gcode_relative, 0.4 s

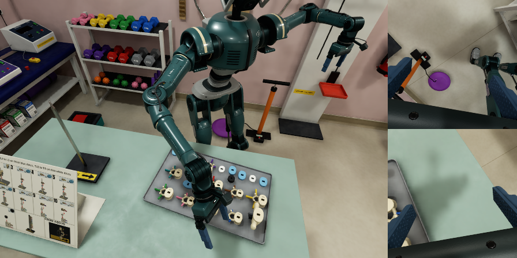R 645 -463 151, 59 4 -81, 44 -86 27, 110. L 294 469 314, 1 0 -100, 0 -100 0, 110. Base. Camera 820 -666 840, -61 36 -70, 49 87 2

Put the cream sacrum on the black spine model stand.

T1 G91 G1 X-16.6 Y142.8 Z-33.1 A16.2 B-2.4 C7.9 S110.0
